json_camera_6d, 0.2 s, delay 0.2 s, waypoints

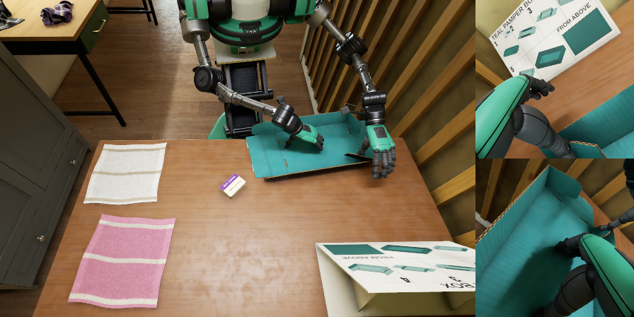R 254 -54 941, 4 56 83, 99 -12 3, 96, tips 15 -14 122, 21 106 124, 4 106 125, -13 107 122, -28 104 102. L 451 21 830, 2 80 60, -10 -60 80, 96, tips 15 16 120, 21 -106 124, 4 -106 125, -12 -107 122, -28 -104 102. Base. Camera 774, 0 -55 -84
{"right": {"position": [0.254, -0.054, 0.941], "rotation": [-0.115, -0.822, 0.557, 0.993, -0.117, 0.031], "gripper": 0.096, "thumb": [0.015, -0.014, 0.122], "index": [0.021, 0.106, 0.124], "middle": [0.004, 0.106, 0.125], "ring": [-0.013, 0.107, 0.122], "little": [-0.028, 0.104, 0.102]}, "left": {"position": [0.451, 0.021, 0.830], "rotation": [-0.995, 0.075, -0.070, -0.101, -0.596, 0.797], "gripper": 0.096, "thumb": [0.015, 0.016, 0.120], "index": [0.021, -0.106, 0.124], "middle": [0.004, -0.106, 0.125], "ring": [-0.012, -0.107, 0.122], "little": [-0.028, -0.104, 0.102]}, "base": [0.000, 0.000, 0.000]}

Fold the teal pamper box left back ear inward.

{"right": {"position": [0.251, -0.041, 0.961], "rotation": [-0.109, -0.833, 0.542, 0.993, -0.118, 0.018], "gripper": 0.089, "thumb": [0.018, -0.008, 0.123], "index": [0.021, 0.106, 0.124], "middle": [0.004, 0.104, 0.126], "ring": [-0.013, 0.107, 0.122], "little": [-0.028, 0.104, 0.102]}, "left": {"position": [0.452, 0.030, 0.830], "rotation": [-0.993, 0.090, -0.075, -0.114, -0.596, 0.795], "gripper": 0.096, "thumb": [0.015, 0.016, 0.121], "index": [0.021, -0.106, 0.124], "middle": [0.004, -0.107, 0.125], "ring": [-0.012, -0.107, 0.122], "little": [-0.028, -0.104, 0.102]}, "base": [-0.001, 0.000, 0.000]}
